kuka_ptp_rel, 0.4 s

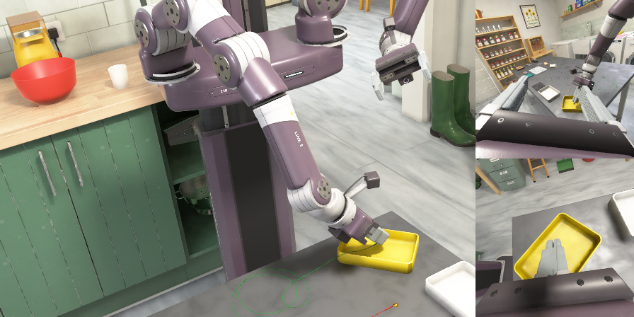R joints -20 66 45 41 -108 -44 -138, 455 113 45, -9 67 -73, 99 12 -1, 1. L joints 81 40 42 124 -105 -79 131, 287 266 288, 89 -45 -7, -44 -80 -40, 94. Torso joints 831. Camera 1272 -336 761, -86 19 -48, 29 95 -14

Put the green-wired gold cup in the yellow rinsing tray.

R: PTP_REL {A1 0.09, A2 5.05, A3 -2.10, A4 -3.00, A5 -0.12, A6 -0.05, A7 0.05}
R: GRIP(0.5)
L: PTP_REL {A1 0.06, A2 0.01, A3 0.00, A4 -0.01, A5 -0.06, A6 0.02, A7 0.00}
